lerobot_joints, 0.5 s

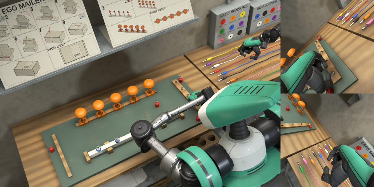R joints 119 92 -72 104 103 -80 -8, 496 -421 182, 1 1 -100, 93 38 1, 10, tips 17 30 106, 18 65 108, 6 44 74, -10 40 66, -21 39 60. L joints 101 14 -78 116 50 -100 82, 458 -92 50, 1 1 -100, -98 20 -1, 8, tips 17 -30 107, 18 -63 108, 6 -43 74, -10 -40 66, -21 -39 60. Torso joints 110. Base. Camera -400 635 1306, 63 -31 -71, -51 -86 -9
{"right_j1.pos": 119.2, "right_j2.pos": 92.2, "right_j3.pos": -72.4, "right_j4.pos": 103.8, "right_j5.pos": 102.8, "right_j6.pos": -80.2, "right_j7.pos": -7.6, "right_grip.pos": 10, "right_thumb_x.pos": 17.2, "right_thumb_y.pos": 29.6, "right_thumb_z.pos": 106.0, "right_index_x.pos": 17.7, "right_index_y.pos": 64.6, "right_index_z.pos": 107.5, "right_middle_x.pos": 6.5, "right_middle_y.pos": 43.6, "right_middle_z.pos": 73.7, "right_ring_x.pos": -9.7, "right_ring_y.pos": 40.3, "right_ring_z.pos": 66.0, "right_little_x.pos": -20.9, "right_little_y.pos": 38.8, "right_little_z.pos": 59.8, "left_j1.pos": 101.0, "left_j2.pos": 13.9, "left_j3.pos": -78.2, "left_j4.pos": 115.6, "left_j5.pos": 49.9, "left_j6.pos": -99.6, "left_j7.pos": 81.9, "left_grip.pos": 8, "left_thumb_x.pos": 17.5, "left_thumb_y.pos": -30.3, "left_thumb_z.pos": 106.8, "left_index_x.pos": 18.0, "left_index_y.pos": -63.5, "left_index_z.pos": 108.0, "left_middle_x.pos": 6.5, "left_middle_y.pos": -43.3, "left_middle_z.pos": 74.3, "left_ring_x.pos": -10.1, "left_ring_y.pos": -40.3, "left_ring_z.pos": 65.9, "left_little_x.pos": -21.4, "left_little_y.pos": -38.8, "left_little_z.pos": 59.8, "t1.pos": 110.3, "forward.pos": 0.0, "left.pos": 0.0, "turn_left.pos": 0.0}

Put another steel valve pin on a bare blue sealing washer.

{"right_j1.pos": 119.2, "right_j2.pos": 92.1, "right_j3.pos": -72.4, "right_j4.pos": 103.8, "right_j5.pos": 102.9, "right_j6.pos": -80.3, "right_j7.pos": -8.0, "right_grip.pos": 10, "right_thumb_x.pos": 17.2, "right_thumb_y.pos": 29.5, "right_thumb_z.pos": 106.1, "right_index_x.pos": 18.2, "right_index_y.pos": 63.8, "right_index_z.pos": 107.5, "right_middle_x.pos": 6.5, "right_middle_y.pos": 43.7, "right_middle_z.pos": 73.5, "right_ring_x.pos": -9.7, "right_ring_y.pos": 40.2, "right_ring_z.pos": 65.2, "right_little_x.pos": -20.7, "right_little_y.pos": 38.7, "right_little_z.pos": 59.8, "left_j1.pos": 99.7, "left_j2.pos": 13.2, "left_j3.pos": -79.8, "left_j4.pos": 116.3, "left_j5.pos": 48.1, "left_j6.pos": -99.4, "left_j7.pos": 83.4, "left_grip.pos": 8, "left_thumb_x.pos": 17.6, "left_thumb_y.pos": -30.7, "left_thumb_z.pos": 106.2, "left_index_x.pos": 18.0, "left_index_y.pos": -63.5, "left_index_z.pos": 108.0, "left_middle_x.pos": 6.5, "left_middle_y.pos": -43.5, "left_middle_z.pos": 73.8, "left_ring_x.pos": -10.2, "left_ring_y.pos": -40.6, "left_ring_z.pos": 66.1, "left_little_x.pos": -21.1, "left_little_y.pos": -39.3, "left_little_z.pos": 59.1, "t1.pos": 110.3, "forward.pos": 0.0, "left.pos": 0.0, "turn_left.pos": 0.0}
